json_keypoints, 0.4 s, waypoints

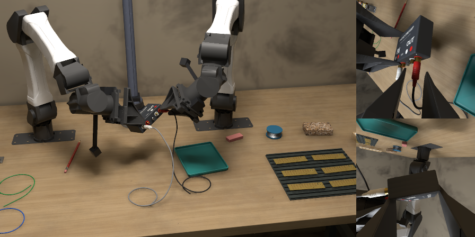R 244 -6 139, -39 86 -32, -80 -49 -34, 65. L 251 84 178, -11 -68 -73, -14 73 -66, 30. Camera 1382 -46 789, -86 12 -49, 14 99 0
{"right": {"points": [290.4, -109.1, 177.8, 277.5, 15.2, 153.9, 209.7, -26.3, 124.8]}, "left": {"points": [264.4, 165.9, 265.3, 247.6, 102.7, 161.7, 254.7, 66.3, 194.6]}}

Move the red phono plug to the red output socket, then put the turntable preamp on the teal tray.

{"right": {"points": [293.1, -107.3, 179.6, 275.5, 14.6, 154.5, 216.1, -22.3, 128.2]}, "left": {"points": [262.7, 167.7, 265.7, 243.9, 105.4, 161.9, 251.1, 68.7, 194.4]}}
